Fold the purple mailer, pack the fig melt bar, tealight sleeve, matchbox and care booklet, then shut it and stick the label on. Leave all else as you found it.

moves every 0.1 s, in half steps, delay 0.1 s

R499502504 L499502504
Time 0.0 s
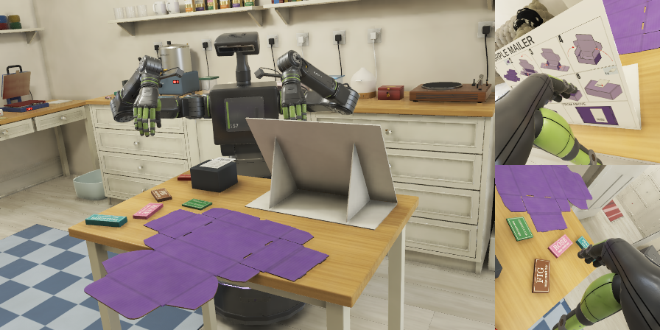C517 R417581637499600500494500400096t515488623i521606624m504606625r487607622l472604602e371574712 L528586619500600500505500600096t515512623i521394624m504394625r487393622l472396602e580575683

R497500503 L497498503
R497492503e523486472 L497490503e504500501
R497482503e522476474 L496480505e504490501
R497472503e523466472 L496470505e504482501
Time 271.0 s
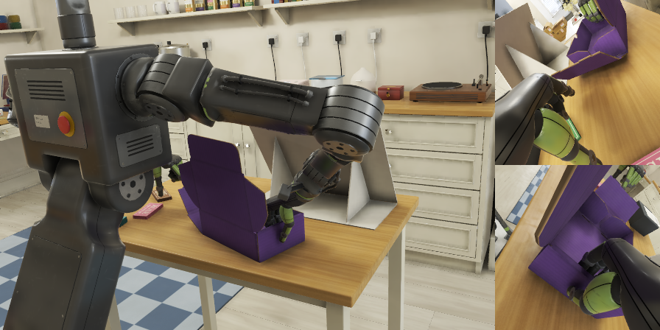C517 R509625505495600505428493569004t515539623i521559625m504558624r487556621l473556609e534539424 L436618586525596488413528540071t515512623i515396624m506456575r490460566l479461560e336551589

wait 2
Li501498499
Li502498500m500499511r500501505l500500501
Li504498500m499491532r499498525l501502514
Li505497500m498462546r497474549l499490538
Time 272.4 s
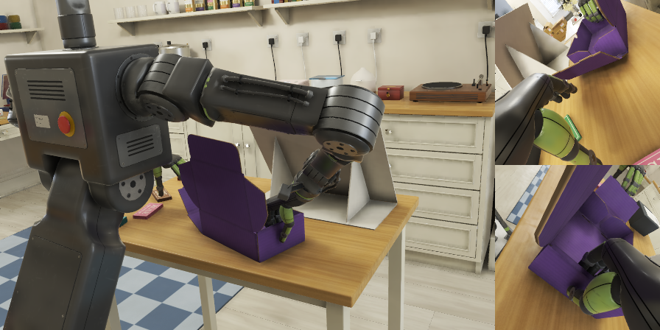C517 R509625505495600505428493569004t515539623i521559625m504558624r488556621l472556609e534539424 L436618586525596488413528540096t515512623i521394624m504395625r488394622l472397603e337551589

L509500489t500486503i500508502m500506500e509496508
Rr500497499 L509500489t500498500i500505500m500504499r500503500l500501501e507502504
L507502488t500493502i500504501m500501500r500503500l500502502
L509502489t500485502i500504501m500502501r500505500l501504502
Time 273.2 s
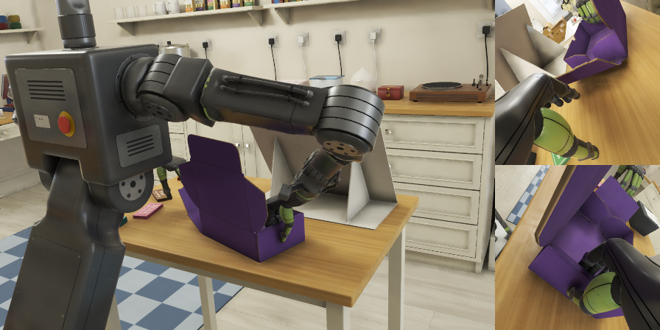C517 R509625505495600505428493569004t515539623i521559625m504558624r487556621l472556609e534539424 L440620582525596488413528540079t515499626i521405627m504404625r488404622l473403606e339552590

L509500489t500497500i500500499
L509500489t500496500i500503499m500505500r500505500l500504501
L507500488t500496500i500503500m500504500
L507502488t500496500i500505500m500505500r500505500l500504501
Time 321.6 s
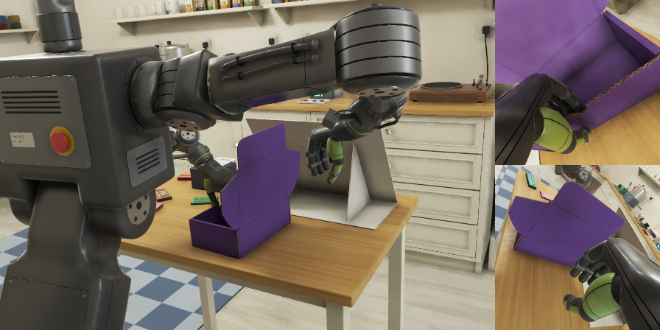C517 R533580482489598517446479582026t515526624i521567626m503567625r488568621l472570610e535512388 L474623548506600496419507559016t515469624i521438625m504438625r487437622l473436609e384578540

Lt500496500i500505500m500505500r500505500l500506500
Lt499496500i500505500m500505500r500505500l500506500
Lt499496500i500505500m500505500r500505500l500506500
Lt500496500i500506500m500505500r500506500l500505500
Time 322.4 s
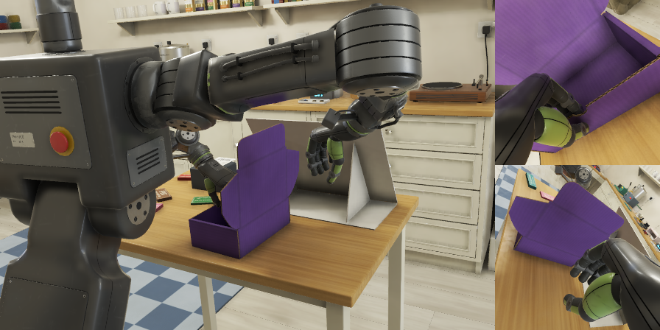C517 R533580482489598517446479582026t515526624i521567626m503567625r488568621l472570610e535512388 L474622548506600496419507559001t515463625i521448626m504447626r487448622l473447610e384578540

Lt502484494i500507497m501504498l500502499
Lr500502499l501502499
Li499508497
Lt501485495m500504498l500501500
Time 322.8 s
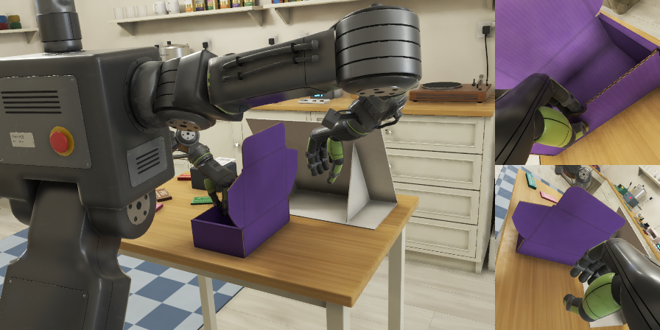C517 R533580482489598517446479582026t515526624i521567626m503567625r488568621l472570610e535512388 L474623548506600496419507559000t516462624i522448626m505448625r487449622l473450609e384578540

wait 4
L497496500
hold
Lt500485495l501501499
hold
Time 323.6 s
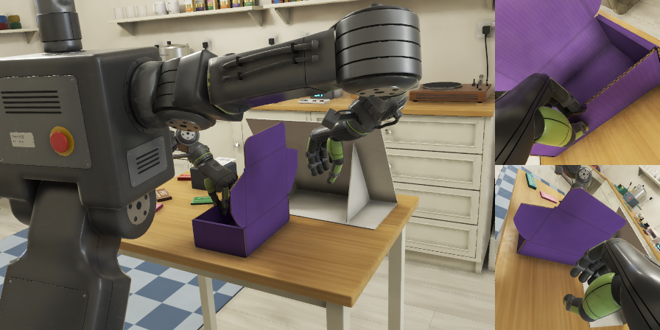C517 R533580482489598517446479582026t515526624i521567626m503567625r488568621l472570610e535512388 L474622548506600496419507559000t516461624i521448626m504449625r487449621l473450610e384578540

L498498499
L495498496500494500500
L491496492500484500500
L485496487500474500500i499509496l501500500
L479496485500466500500
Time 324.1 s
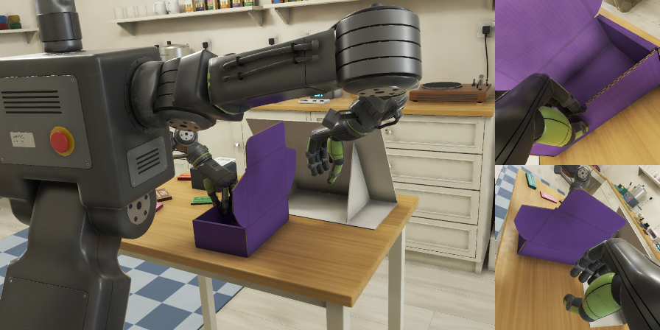C517 R533580482489598517446479582026t515526624i521567626m503567625r488568621l472570610e535512388 L473622548506600496416507554000t515461624i521448626m504449625r487449621l473450609e382579539

L479498482501464498500
L481498479500464497500
L484498479498462499500l499500500
L484498479500462500500
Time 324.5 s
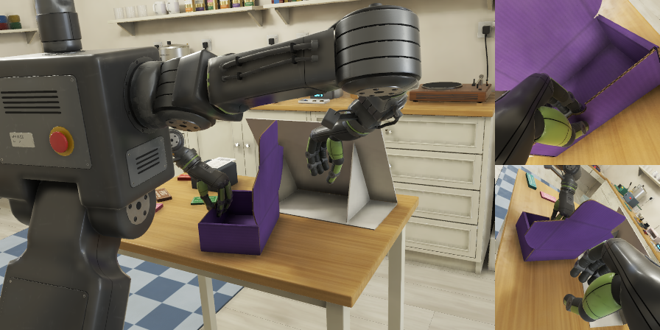C517 R533580482489598517446479582026t515526624i521567626m503567625r488568621l472570610e535512388 L470622544507600498405507531000t515461624i521448626m504449625r487449621l474450609e372583536

L485498477500464500500
L488498477500464500500
L491496477500462500500m500503499l501501500
L492498475498462499500
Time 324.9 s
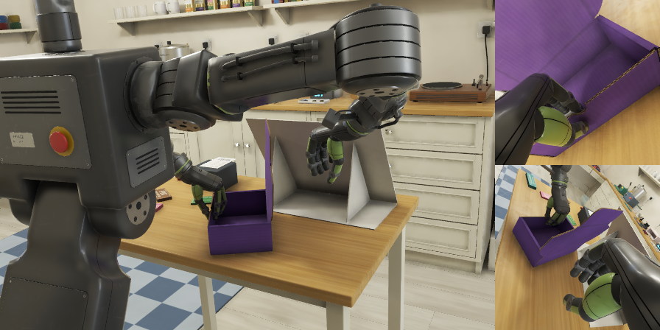C517 R533580482489598517446479582026t515526624i521567626m503567625r488568621l472570610e535512388 L467622539507600500400507504000t515461624i521448626m504448625r487449621l473450609e366588530

L492498475498464499500
L494498476500464500500
L497498476500462500500
L498498475500462500500
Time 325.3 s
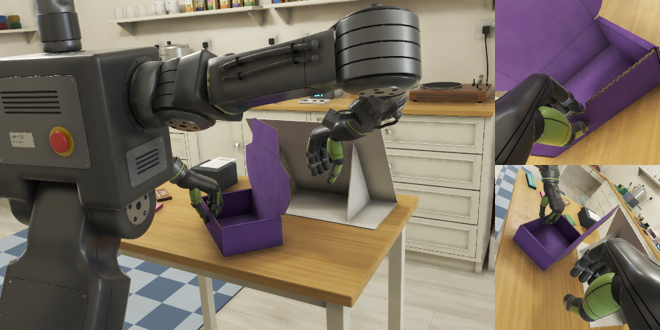C517 R533580482489598517446479582026t515526624i521567626m503567625r488568621l472570610e535512388 L466622534507600502403507476000t515461624i521448626m504448625r487449621l473450609e366594522

L499498476500464500500
L502500476501464498500e522522458
L502500478501466498500
L501500483500470500500l501501499
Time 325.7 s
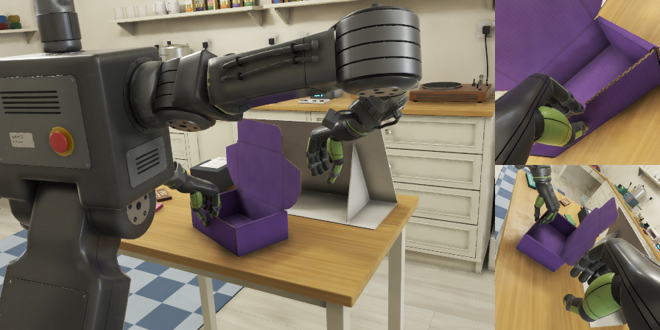C517 R533580482489598517446479582026t515526624i521567626m503567625r488568621l472570610e535512388 L466622529506600503414507450000t515461624i521448626m504448625r487449621l473450609e369599512

L500500487500480500500t500493497i499505498m500502499r500501500l501501500
L500500494500492500500t500499500i500500501m500501500r500500501l499500500
L498498499500498500500t500502500i500498500m500498500r500498500l500498500
Lt500504500i500496500m500495500r500495500l500496500
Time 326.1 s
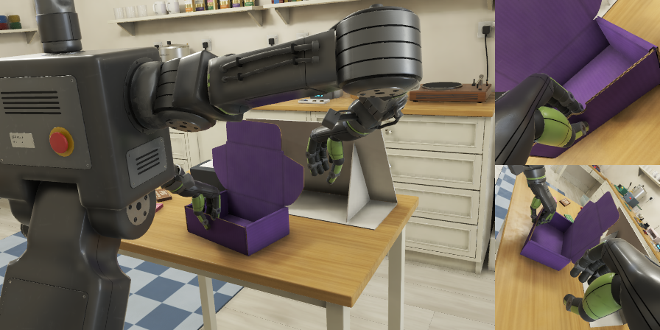C517 R533580482489598517446479582026t515526624i521567626m503567625r488568621l472570610e535512388 L467622526506600505422507437000t515462624i521447626m504448626r487449622l474450609e372602506

Lt500510500i500488500m500491499r500487499l500484501
Lt500514499i500485499m500486499l499484501
Lt500509500i500489499m500488500r501491500l500489500
Lt500503500r500493500l500494499
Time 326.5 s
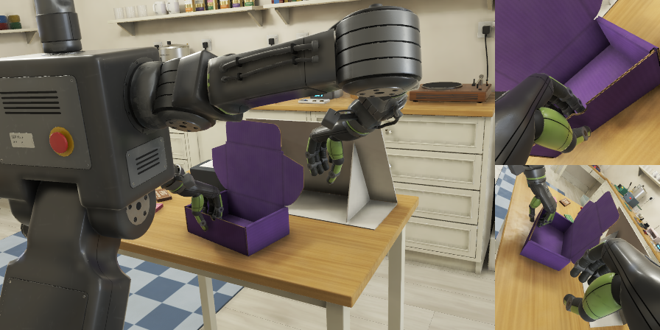C517 R533580482489598517446479582026t515526624i521567626m503567625r488568621l472570610e535512388 L467622526506600505423507437019t515471625i521436626m504439625r487438621l473437610e373602506

Li500499500l500495499
Lr500497500
L497488500
L497472500
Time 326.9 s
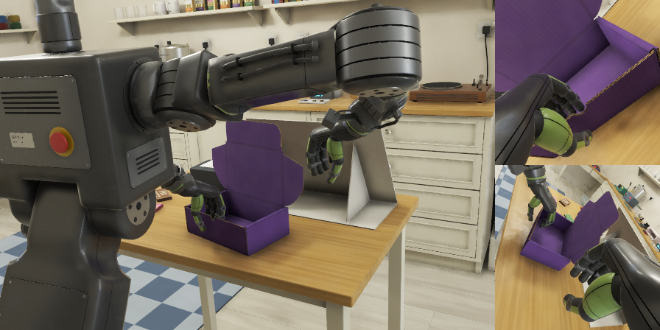C517 R533580482489598517446479582026t515526624i521567626m503567625r488568621l472570610e535512388 L467622526506600505423507437028t515475625i521431625m504432625r487432621l473429609e373602506

L497456500
L498450499
L498452499
L497454500
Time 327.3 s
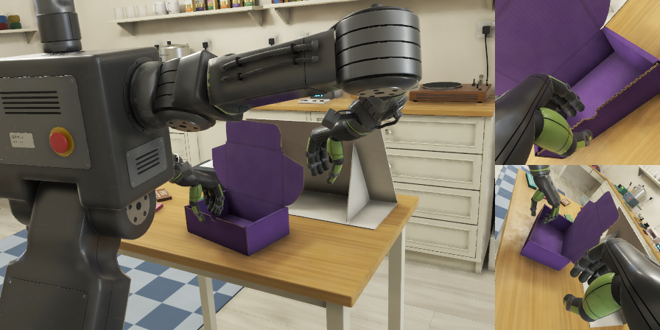C517 R533580482489598517446479582026t515526624i521567626m503567625r488568621l472570610e535512388 L467614526506600505423507437028t515475625i521432625m504432625r488431621l473429609e376601508

L497464500
L497482500
hold
hold
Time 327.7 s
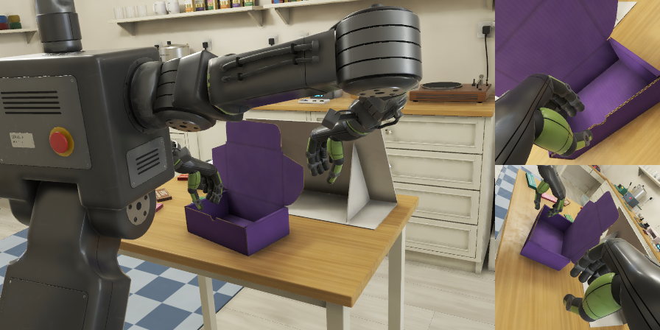C517 R533580482489598517446479582026t515526624i521567626m503567625r488568621l472570610e535512388 L467607526506600505423507437028t515475625i521432625m504432625r488431621l473429609e379600510

hold
B501502496
B502507485
B505515469
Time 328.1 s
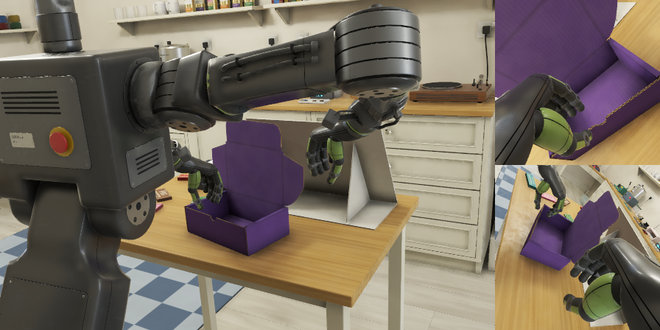C517 R533580481489598518447479582026t515526624i521567626m503567625r488568621l472570610e535512388 L467607526506600505422507438028t515475625i521432625m504432625r488431621l473429609e379600510

B508523453
B511529442
B513533434
B513534431
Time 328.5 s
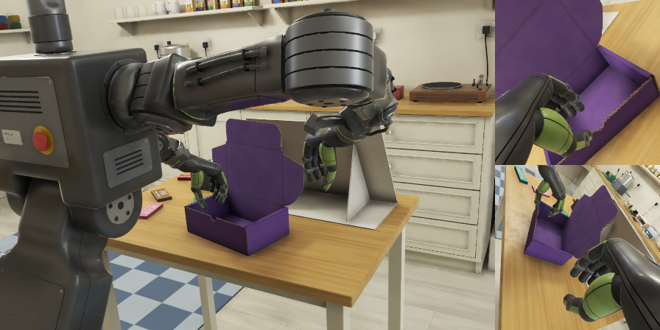C517 R528580472492598519460479589026t515526624i521567626m503567625r488568621l472570610e519512380 L470607526506600504414507450028t515475625i521432625m504432625r488431621l473429609e380600521

B513532433
B512529439
B510525448
B507518461
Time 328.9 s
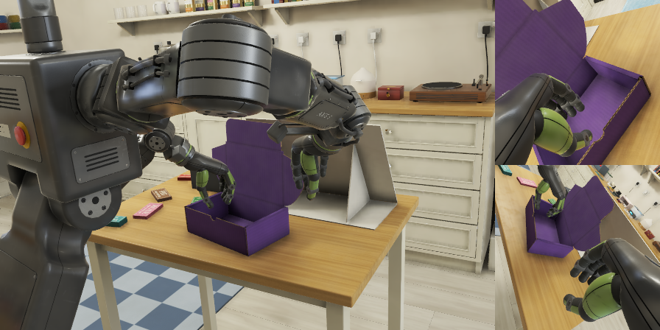C517 R521580461496598520478479595026t515526624i521567626m503567625r488568621l472570610e493512373 L474607526507600502406507468028t515475625i521432625m504432625r488431621l473429609e386600539

B504511477
hold
hold
hold
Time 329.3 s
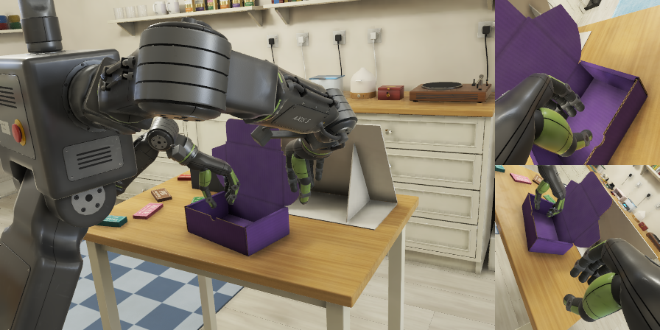C517 R518580459497598520484479596026t515526624i521567626m503567625r488568621l472570610e482512371 L475607526507600502404507474028t515475625i521432625m504432625r488431621l473429609e389600545

hold
hold
hold
hold
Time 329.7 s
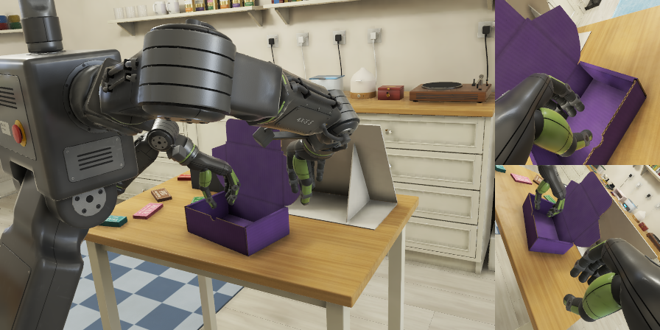C517 R519580458497598520483479596026t515526624i521567626m503567625r488568621l472570610e483512371 L475607525507600502404507473028t515475625i521432625m504432625r488431621l473429609e388600545

hold
hold
Lt500501500i500499501
Lt499507501i500492502m500496501r500503499l500501500
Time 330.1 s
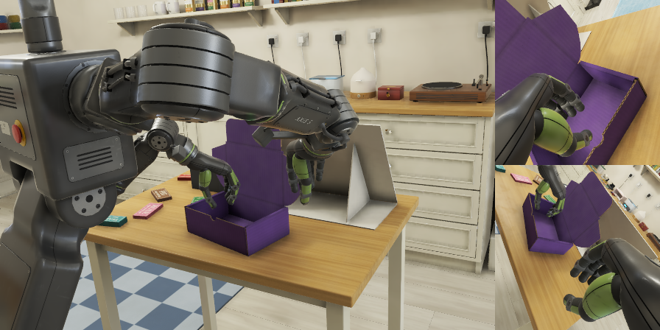C517 R519580458497598520483479596026t515526624i521567626m503567625r488568621l472570610e483512371 L475607525507600502404507473028t515475625i521431625m504432625r488431621l473429609e388600545

Lt499519502i501479502m501484502r501517489l502511497
Lt500530500i502469499m502472501r502527470l505525485
Lt501529497i502473497m502469499r502524453l506531463
Lt501519496i502484497m501478498r502510463l503519456
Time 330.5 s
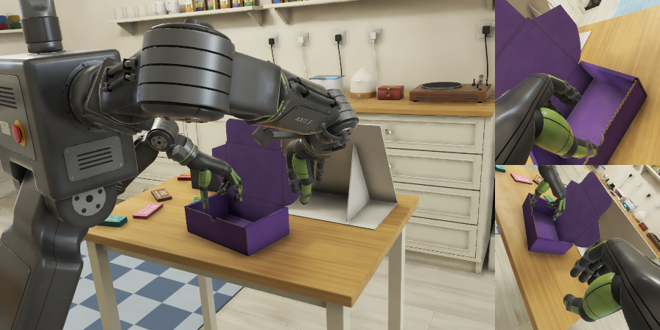C517 R519580458497598520483479596026t515526624i521567626m503567625r488568621l472570610e483512371 L475607526507600502404507473077t515499626i522404627m505410627r489456599l477449599e388600545

Lr501501481l501506472
Lr500500495l500499490
Lr500500495l500499496
Lr500499496
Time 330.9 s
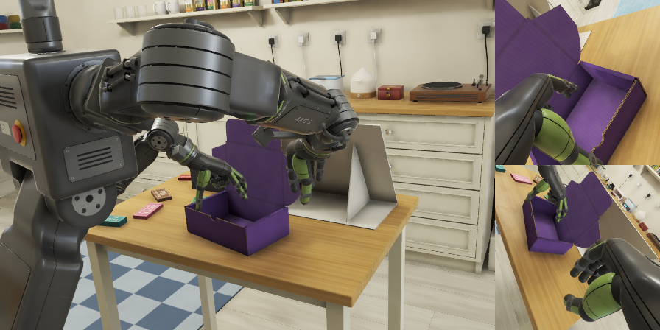C517 R519580458497598520483479596026t515526624i521567626m503567625r488568621l472570610e483512371 L475607525507600502404507473096t515512623i524395624m506394625r490461570l479462563e388600545

Lt500498501i500502501m500503500r500499497
L487500518t500499501i500501500m500501500
L471502544500498500500t500498501i500502501m500502500
L456506568
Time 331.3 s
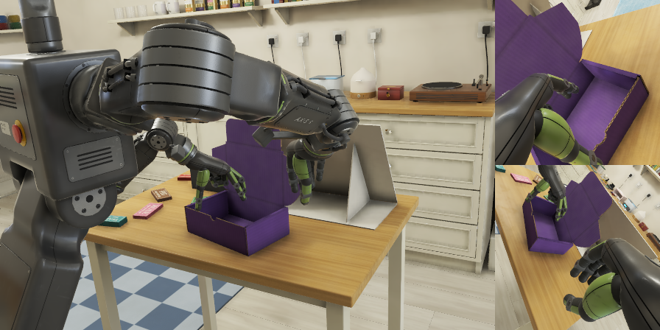C517 R519580458497598521483479596026t515526624i521567626m503567625r488568621l472570610e483512371 L474608528507600502404507473096t515511623i524396625m506395625r490460566l479461560e387600546

L449508582499498502500t500499500i500502500
L445508590499498502500t500498501i500503501m500501500
L445508590499496502500t500492502i500506501m500505500r500500498l500500498
L445508587500496503500t500496501i500502500m500501500r500500499l501500500
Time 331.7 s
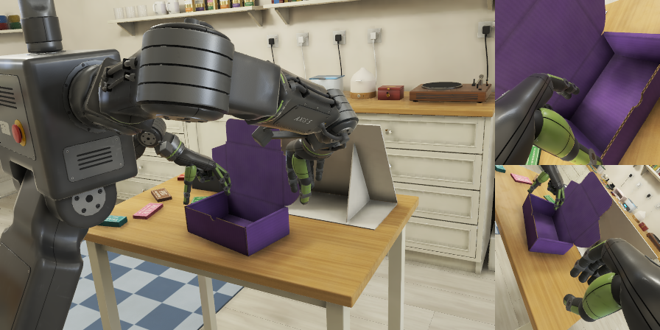C517 R518580458497598520483479596026t515526624i521567626m503567625r488568621l472570610e483512371 L463609546506600501404506471096t515509624i524399626m506397625r490460566l479461560e373598555

L445508587t500492502i500503501m500502501r500500499l500500499
L444508589502498501500t500501500i500498500m500501500r500500501l500500501
L445508590499496502500t500497501i500502500m500505500r500500499l500500499
L445508590499496502500t500501499i500501499r500500501l500500501
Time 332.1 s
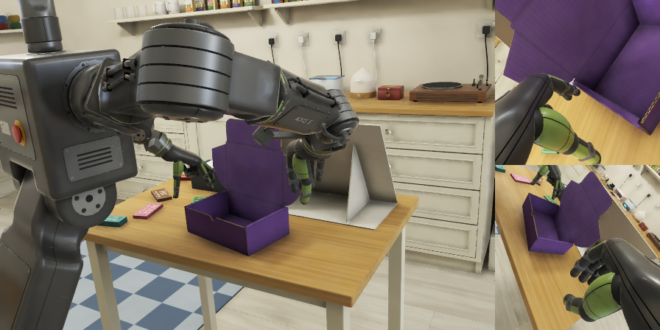C517 R519580458497598520483479596026t515526624i521567626m503567625r488568621l472570610e483512371 L451612565505600502405505469088t515503626i524401626m506400626r490460566l479461559e356592564

L445508590i500501499m500504500
L445508587502498501500i500502500m501503500
L445508587500496503500t500499499i500504500m501504500
L445508590499496502500t500497500m500503500
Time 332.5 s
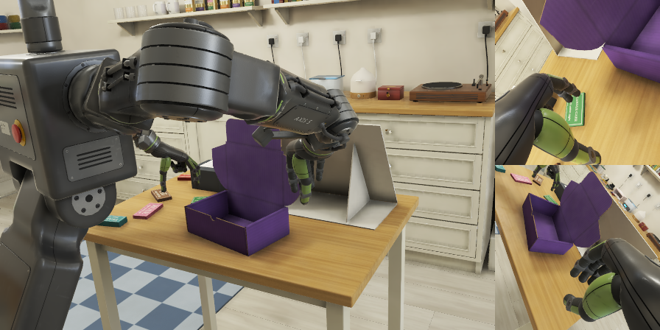C517 R518580458497598520483479596026t515526624i521567626m503567625r488568621l472570610e483512371 L439613585504600501406504467084t515503625i524404626m506405625r490460566l478461560e342582570

L445510590499496502500i500503500m500503500
L445510587t499497500i500503500m500503500
L445508587502498501500i500503500m500503500
L449506582502496501500t500497500i500503500
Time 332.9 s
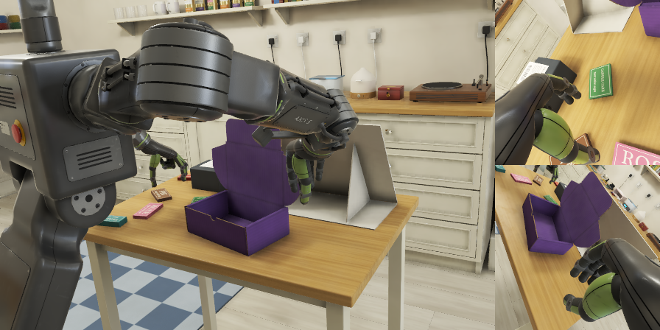C517 R518580458497598520483479596026t515526624i521567626m503567625r488568621l472570610e483512371 L428616604503600501406503465075t515499625i524409626m506409625r490460566l478461560e332571574

L458506572t500497500
L470504548499498502500t500499500i500499500m500502500
L488500521t500494500i500502500m500504499r500500498l501500498
Lt500499500i500500499m500501500r500500499l501500500
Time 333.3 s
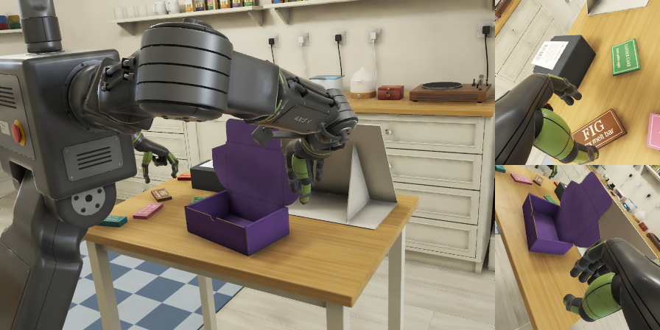C517 R518580458497598520483479596026t515526624i521567626m503567625r488568621l472570610e483512371 L420617617502600500407502463071t515496625i524410626m506411625r490460566l478461560e329565576

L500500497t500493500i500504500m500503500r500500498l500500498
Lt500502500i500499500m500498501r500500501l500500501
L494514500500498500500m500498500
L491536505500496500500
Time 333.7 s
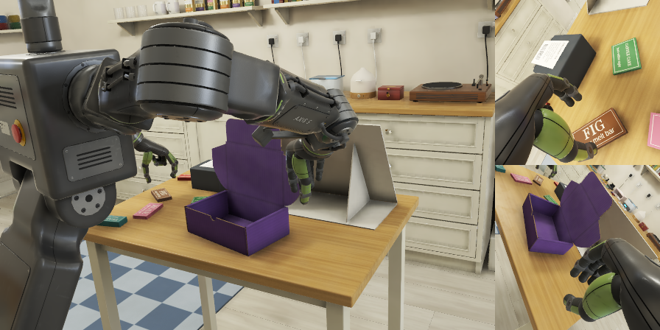C517 R518580458497598520483479596026t515526624i521567626m503567625r488568621l472570610e483512371 L420617617502600500407502463066t515493625i524412626m506412626r490460565l479461559e329565576

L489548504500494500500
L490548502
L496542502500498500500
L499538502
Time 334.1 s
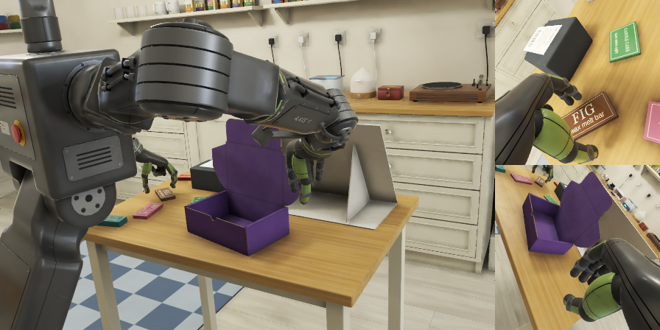C517 R518580458497598520483479596026t515526624i521567626m503567625r488568621l472570610e483512371 L418629618501600500408501460070t515496625i524411626m506411625r490460566l479461560e330570573

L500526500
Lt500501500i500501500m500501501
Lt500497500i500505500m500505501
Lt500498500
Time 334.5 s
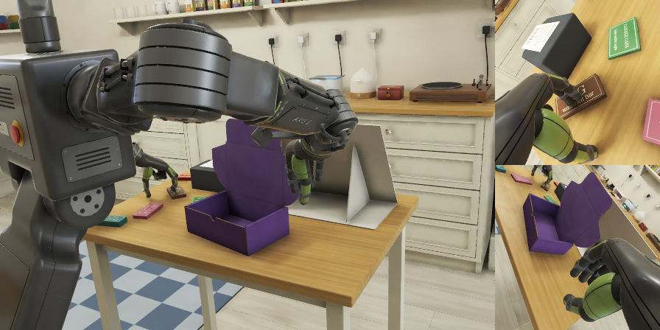C517 R518580458497598521483479596026t515526624i521567626m503567625r488568621l472570610e483512371 L418630618504600502409504460069t515496625i523412625m506413625r490460566l479461560e330571572

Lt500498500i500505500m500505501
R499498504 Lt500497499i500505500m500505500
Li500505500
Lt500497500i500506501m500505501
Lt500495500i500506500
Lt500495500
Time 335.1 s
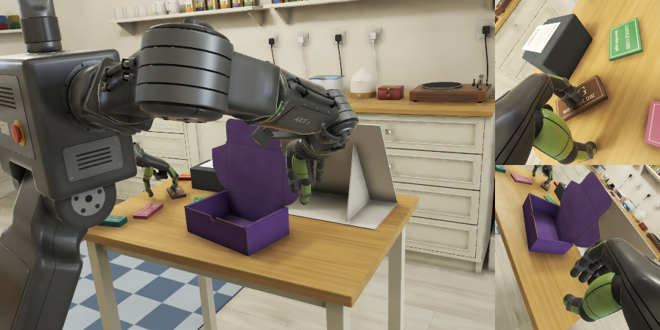C517 R518580458497598521483479596026t515526624i521567626m503567625r488568621l472570610e483512371 L419630619504600502409505460061t515491624i524415625m507416625r490460566l479461560e330571572

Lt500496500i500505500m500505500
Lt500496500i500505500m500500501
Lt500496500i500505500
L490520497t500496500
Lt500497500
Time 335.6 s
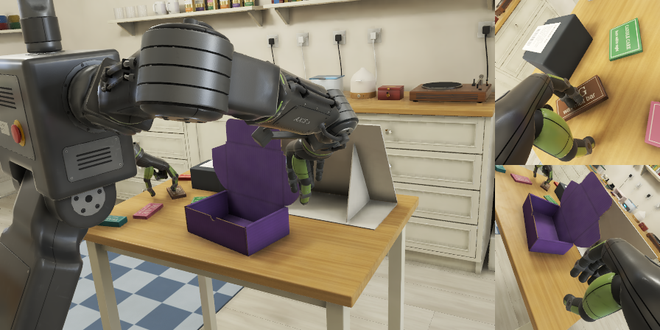C517 R518580458497598521483479596026t515526624i521567626m503567625r488568621l472570610e483512371 L419630619505600502409505460052t515483624i524417625m507416625r490460566l479461560e330571572

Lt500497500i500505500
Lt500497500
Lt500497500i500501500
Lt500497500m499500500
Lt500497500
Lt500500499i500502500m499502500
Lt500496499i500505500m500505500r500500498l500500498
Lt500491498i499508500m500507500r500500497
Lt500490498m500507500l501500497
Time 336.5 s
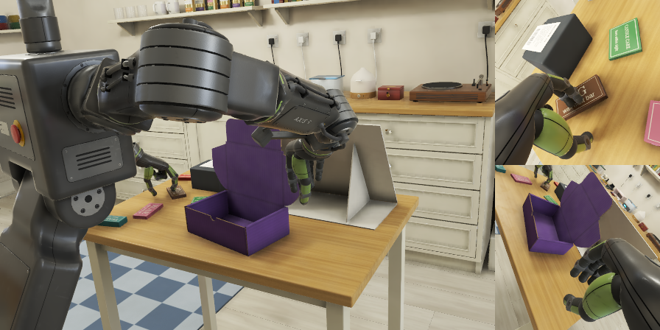C517 R518580458497598521483479596026t515526624i521567626m503567625r488568621l472570610e483512371 L419630619505600502409505460046t516477624i524417625m506415624r490460566l479461559e330571572

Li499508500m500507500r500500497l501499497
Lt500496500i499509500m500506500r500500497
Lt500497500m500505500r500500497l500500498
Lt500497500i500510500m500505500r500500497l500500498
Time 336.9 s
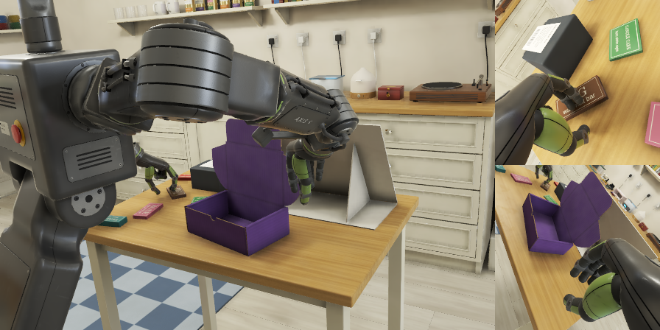C517 R518580458497598521483479596026t515526624i521567626m503567625r488568621l472570610e483512371 L419630619505600502409505460033t516468622i524419625m507421624r491460562l479460556e330571572

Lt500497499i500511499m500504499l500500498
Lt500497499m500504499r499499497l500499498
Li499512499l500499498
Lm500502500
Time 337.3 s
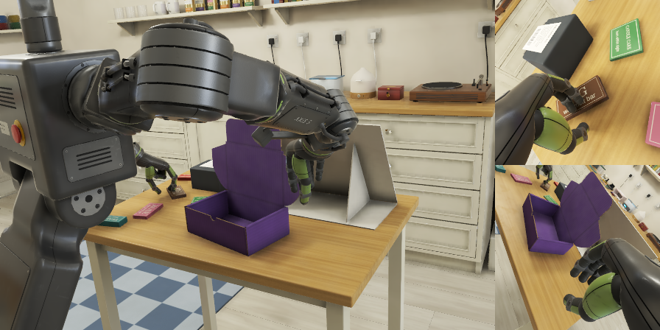C517 R518580458497598521483479596026t515526624i521567626m503567625r488568621l472570610e483512371 L419630619505600502409505460026t516464621i524420625m506426624r490460559l479460553e330571572

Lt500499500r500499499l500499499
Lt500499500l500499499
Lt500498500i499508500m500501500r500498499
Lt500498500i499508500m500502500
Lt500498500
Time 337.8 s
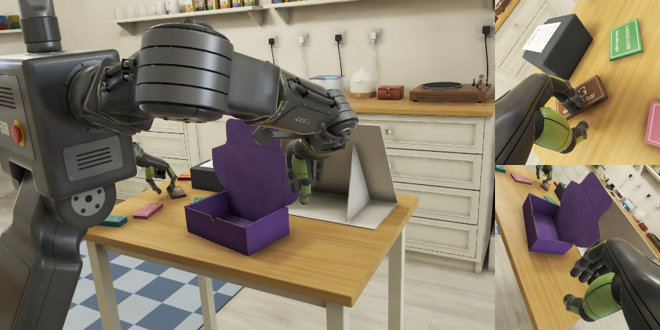C517 R518580458497598521483479596026t515526624i521567626m503567625r488568621l472570610e483512371 L419629619505600501409505460020t516462621i523426625m506429624r490458556l478458551e330571572

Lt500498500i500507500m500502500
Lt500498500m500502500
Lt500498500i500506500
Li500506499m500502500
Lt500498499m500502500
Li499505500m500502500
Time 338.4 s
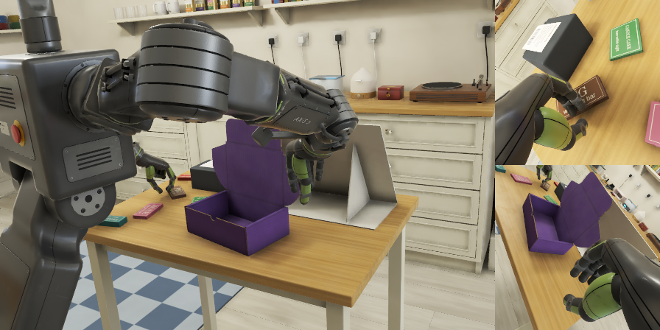C517 R518580458497598521483479596026t515526624i521567626m503567625r488568621l472570610e483512371 L419630619504600501409505459011t516459621i524432624m506432624r490457556l478458551e330571572

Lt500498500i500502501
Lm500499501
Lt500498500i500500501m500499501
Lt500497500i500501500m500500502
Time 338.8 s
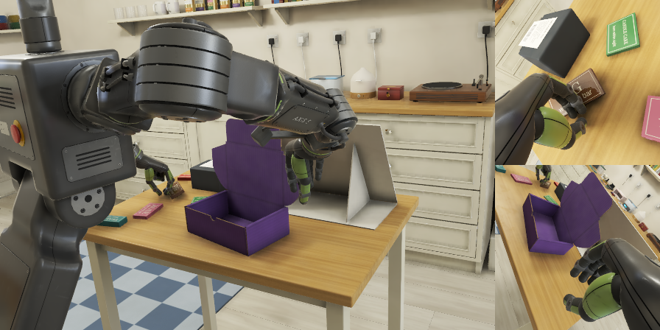C517 R518580458497598521483479596026t515526624i521567626m503567625r488568621l472570610e483512371 L418631618502600501409503460004t516457621i523438624m506437622r490457556l478458551e330571572

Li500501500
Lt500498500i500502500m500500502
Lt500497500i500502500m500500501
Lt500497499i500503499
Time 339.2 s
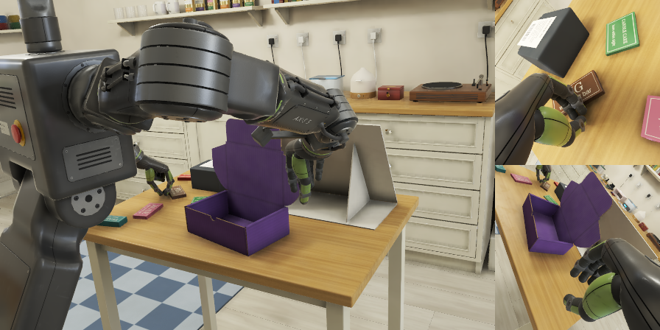C517 R518580458497598520483479596026t515526624i521567626m503567625r488568621l472570610e483512371 L418632618502600501408502460000t516453621i523440624m506439623r490457556l478458551e330571572

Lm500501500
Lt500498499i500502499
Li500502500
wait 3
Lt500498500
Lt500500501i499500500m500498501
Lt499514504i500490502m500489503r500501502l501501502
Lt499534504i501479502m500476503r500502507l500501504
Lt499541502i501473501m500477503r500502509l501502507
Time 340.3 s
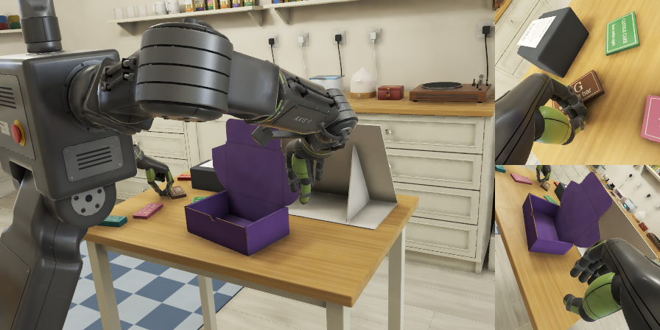C517 R518580458497598520483479596026t515526624i521567626m503567625r488568621l472570610e483512371 L418632618502600501408502460000t516455622i523439625m506440623r490458557l478459551e330571572

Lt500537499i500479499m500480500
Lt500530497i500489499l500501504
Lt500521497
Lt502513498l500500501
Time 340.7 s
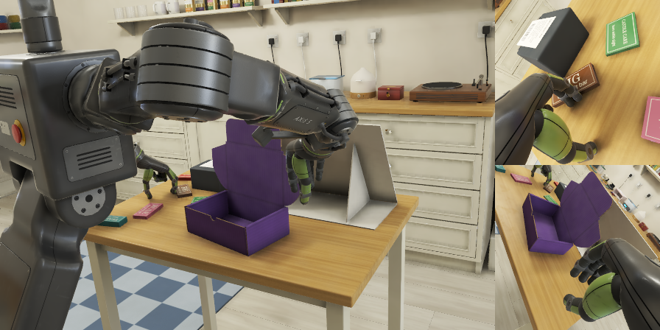C517 R518580458497598520483479596026t515526624i521567626m503567625r488568621l472570610e483512371 L418632618501600500408501460069t515496624i524412625m506412625r490460565l479461558e331571572

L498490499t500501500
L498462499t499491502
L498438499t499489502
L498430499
